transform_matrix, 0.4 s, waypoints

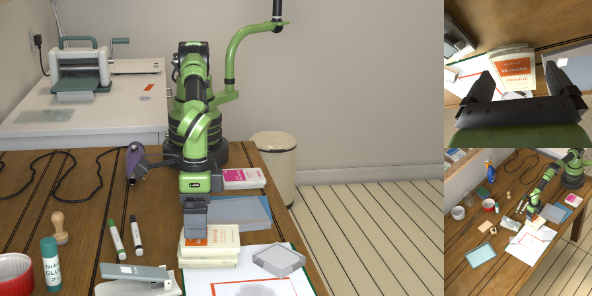R 301 -340 69, 3 -3 -100, -63 78 -5, 94. Camera 856 -963 535, -58 73 -36, 78 62 0
matrix: -0.778 -0.627 0.032 0.301 -0.628 0.777 -0.032 -0.340 -0.005 -0.045 -0.999 0.069; gripper: 0.094

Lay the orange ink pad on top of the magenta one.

matrix: -0.779 -0.625 0.042 0.325 -0.627 0.778 -0.044 -0.333 -0.005 -0.061 -0.998 0.038
